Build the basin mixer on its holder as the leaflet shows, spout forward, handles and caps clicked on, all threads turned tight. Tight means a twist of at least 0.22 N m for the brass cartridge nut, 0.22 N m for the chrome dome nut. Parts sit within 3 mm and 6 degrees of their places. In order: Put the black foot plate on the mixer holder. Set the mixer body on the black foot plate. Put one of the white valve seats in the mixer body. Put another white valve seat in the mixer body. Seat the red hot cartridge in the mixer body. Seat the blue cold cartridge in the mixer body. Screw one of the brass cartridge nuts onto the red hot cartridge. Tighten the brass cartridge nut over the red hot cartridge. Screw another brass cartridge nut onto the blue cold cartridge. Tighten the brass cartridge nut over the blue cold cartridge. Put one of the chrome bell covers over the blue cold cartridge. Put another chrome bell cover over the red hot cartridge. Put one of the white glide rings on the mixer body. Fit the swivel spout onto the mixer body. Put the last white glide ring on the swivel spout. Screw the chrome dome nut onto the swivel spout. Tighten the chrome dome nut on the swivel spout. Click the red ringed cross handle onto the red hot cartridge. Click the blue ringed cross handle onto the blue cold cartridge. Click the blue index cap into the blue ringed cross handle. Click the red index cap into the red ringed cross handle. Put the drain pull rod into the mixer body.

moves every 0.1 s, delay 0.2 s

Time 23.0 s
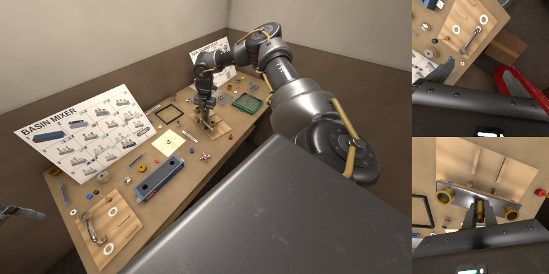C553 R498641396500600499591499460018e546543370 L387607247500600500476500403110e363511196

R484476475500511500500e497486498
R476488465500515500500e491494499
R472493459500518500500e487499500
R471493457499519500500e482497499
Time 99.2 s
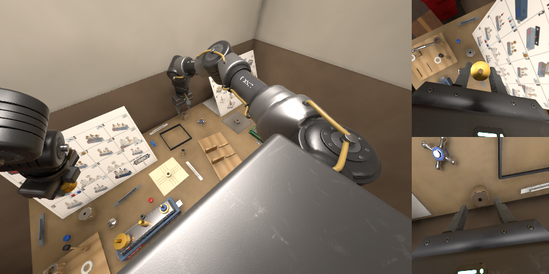C553 R464646412491599510424500435061e512553364 L401603281456590496491500600040e399499253

L564512493500458498500e527518525
L565513493500458498500e517524522
L565513494500458498500
L564512495500458498500
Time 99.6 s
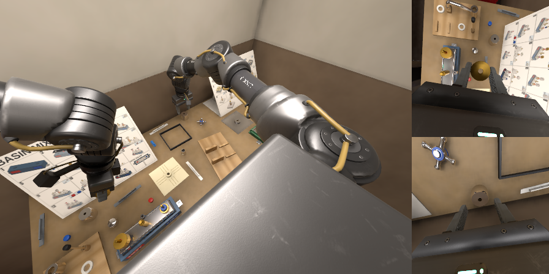C553 R464646412491599510424500435061e512553364 L425608278465590473438499578040e415503266

L562513495500460499500
L556518496500464499500
L543522498500473499500
L525525499500484498500
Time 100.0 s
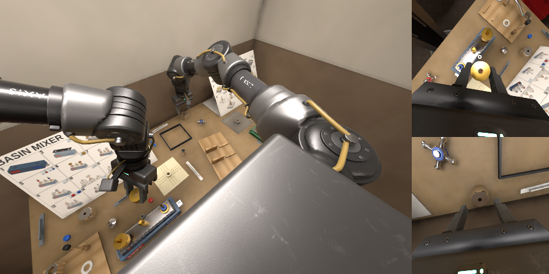C553 R464646412491599511424500435061e512553365 L451613275485590459405499532040e418515273

L510522500
L502513500500498499500
hold
hold
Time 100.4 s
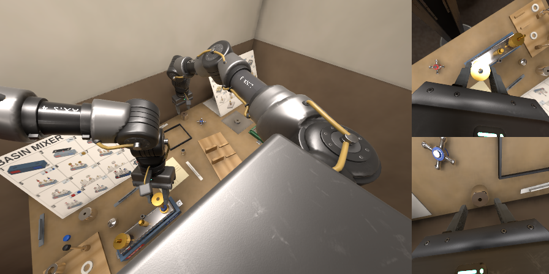C553 R464646412491599511424500435061e512553364 L462622275497590456400500508040e418527278

L500504494
L500510490
L500519492
L500525496
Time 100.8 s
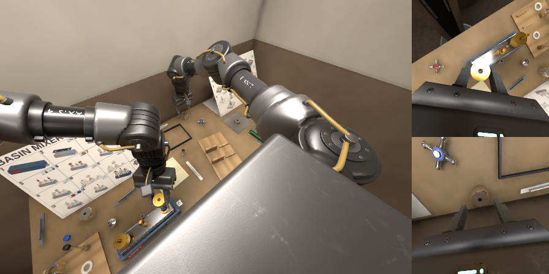C553 R464646412491599511424500435061e512553365 L462624274497590456400500507040e417529278

L500525499
L500521500
L500513500
L500507500
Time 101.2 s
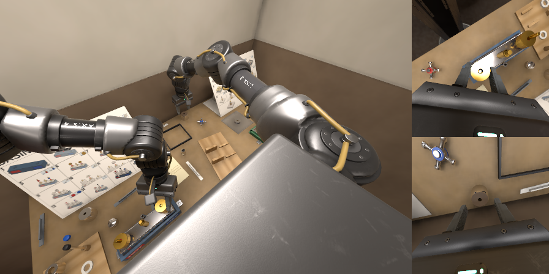C553 R464646412491599511424500435061e512553365 L462633272497590456400500507040e417536280

L500503500
L500502500
L500502500
L500503499
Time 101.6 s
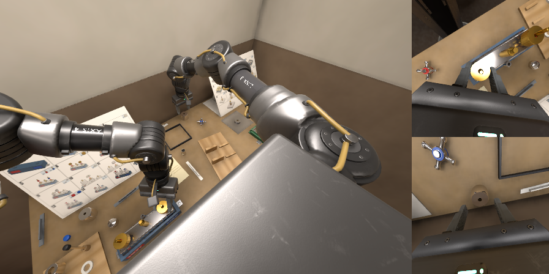C553 R464646412491599511424500435061e512553365 L462637272497590456400500507040e417539280

hold
hold
hold
hold
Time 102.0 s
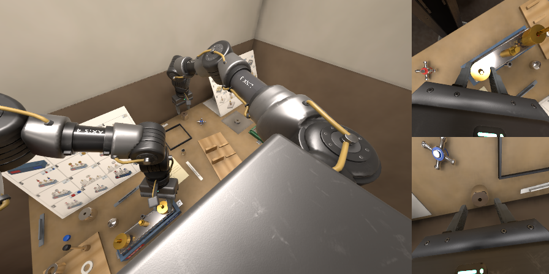C553 R464646412491599510424500435061e512553364 L462638272497590456400500507040e417540280

hold
L500500499
L500501499
hold
L500502499
hold
hold
L500502499500500500510
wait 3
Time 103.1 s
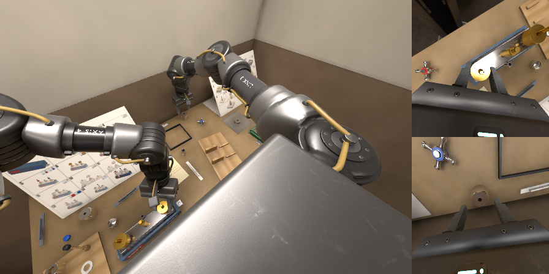C553 R464646412491599511424500435061e512553365 L462638272497590456400500507042e417540280

L500500500502500500500
L500500501505500500500
L500500501508500499500
L500500501510500499500
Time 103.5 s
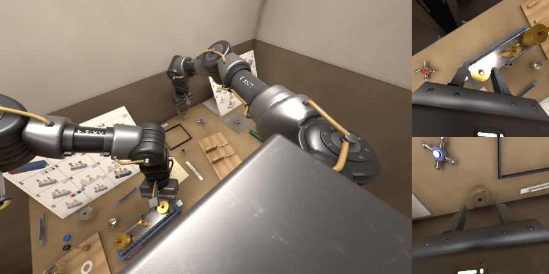C553 R464646412491599510424500435061e512553364 L462639272497591458400500507050e417541280

L500500501511500499500
L502501500512500499500e481525495
Re500501500 L501501501511500499500e473557492
L498501502508500499500e480557493
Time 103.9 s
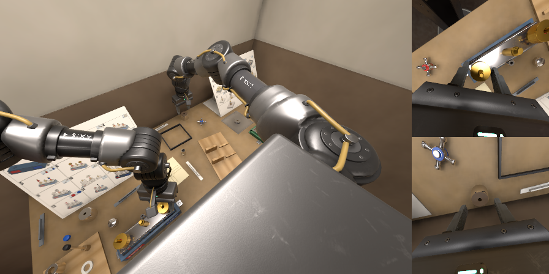C553 R464646412491599511424500435061e512553365 L462639273498596471400500507050e414539279

hold
hold
hold
hold
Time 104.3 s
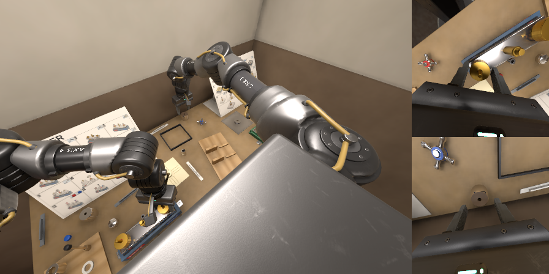C553 R465647412491599511424500435061e513554365 L463640273499598480400501507050e407557276

hold
hold
hold
L500500499
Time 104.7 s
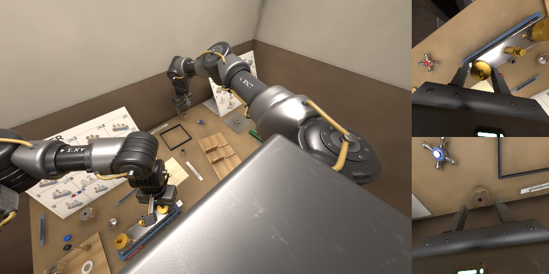C553 R464647412491599511424500435061e512554364 L462640273499598480400500507050e406557276

hold
hold
hold
L499500500501500500500
hold
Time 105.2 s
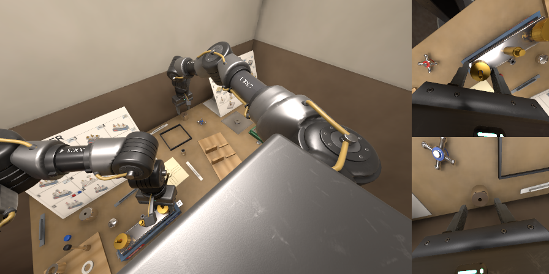C553 R464647412491599511424500435061e512554364 L462640273499598480400501507050e406557276

hold
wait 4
L500500501501501500500
hold
L499501501502501499500
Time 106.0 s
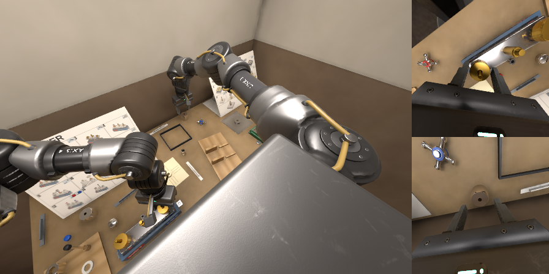C553 R464647412491599511424500435061e512554364 L462640273499598481400500507050e406557276

L499501501502500499500
hold
hold
hold
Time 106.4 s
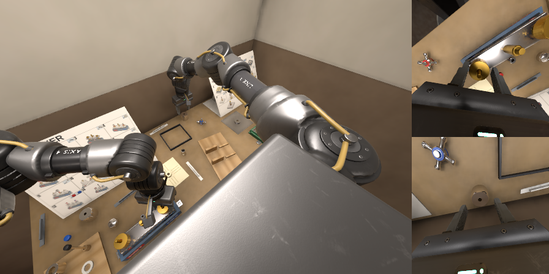C553 R464647412491599511424500435061e512554364 L462640274500599483400501508050e405558276

hold
hold
L500500500e500504500
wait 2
L500499500501500500500
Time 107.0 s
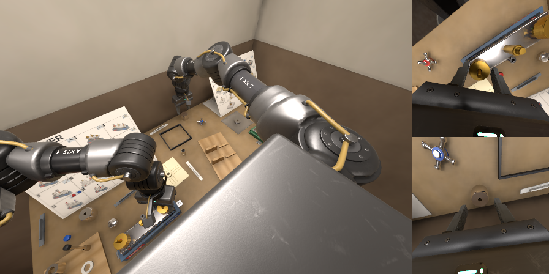C553 R464646412491599511424500435061e512553365 L462640274500599483400501508050e405557276

hold
hold
L500500500
hold
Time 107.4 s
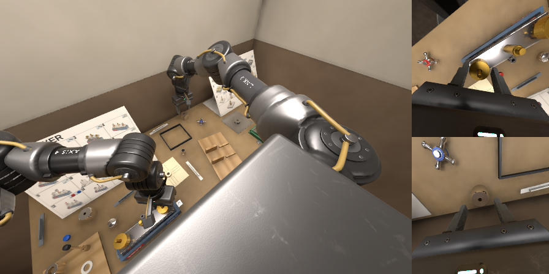C553 R464646412491599511424500435061e512553365 L462639274500599484400501508050e405558276

hold
hold
hold
L500500500
L500500501501501500500
L499501501502501499500
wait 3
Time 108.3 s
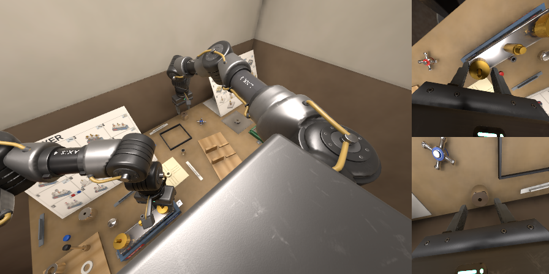C553 R464646412491599510424500435061e512553365 L462639274500599485400502509050e404558275

hold
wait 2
L500500501501500500500
hold
hold
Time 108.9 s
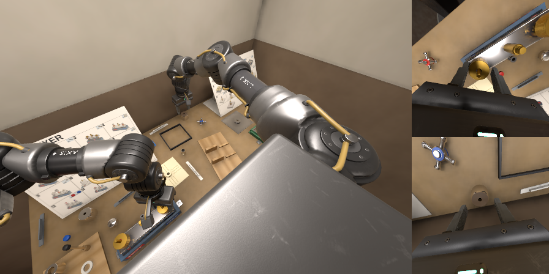C553 R464646412491599511424500435061e512553365 L462640274501599486400502509050e404558275

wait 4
L500500500501500500500
hold
L499500500501501500500
L499500500501501500500
